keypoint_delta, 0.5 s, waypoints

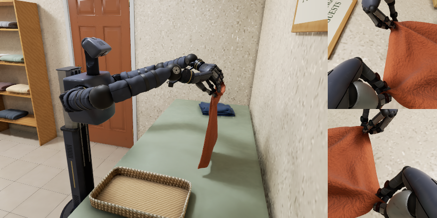R 237 257 977, 69 69 -21, 63 -43 65, 2, tips 16 37 125, 23 54 127, 5 55 127, -12 47 122, -28 49 109. L 296 256 1173, 69 69 -21, -8 36 93, 0, tips 16 -37 125, 21 -51 126, 5 -52 125, -12 -47 122, -28 -49 109. Base. Camera 691, 1 33 95, 100 -2 0

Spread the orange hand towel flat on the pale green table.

R509467499519480499512483493t504534484i497480491m500489494r500500499l500501500 L508467498518481496516479497t503467484i498520490m500509495l500500500 B500500500
